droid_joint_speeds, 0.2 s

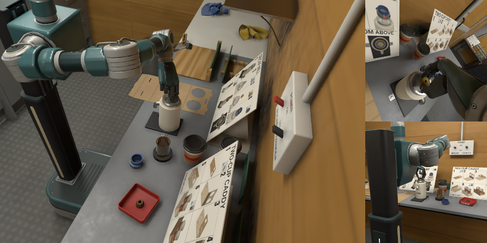R joints 105 0 -107 93 -95 105 -33, 488 79 189, 0 -1 -100, 52 -85 0, 15, tips 16 31 124, 24 61 125, 6 61 125, -10 41 57, -21 41 52. Torso joints 692. Base. Camera 690 -745 912, -12 68 -72, 96 25 8

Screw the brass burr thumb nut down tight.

[-0.36, -0.26, 0.25, -0.93, 0.61, 0.71, 1.35, 1.00, 0.000, 0.000, 0.000, 0.000, 0.000, 0.000, 0.000, 0.000, 0.000, -0.002, 0.004, -0.005, 0.000, 0.000, 0.000, -0.003, 0.000, 0.000, 0.00]
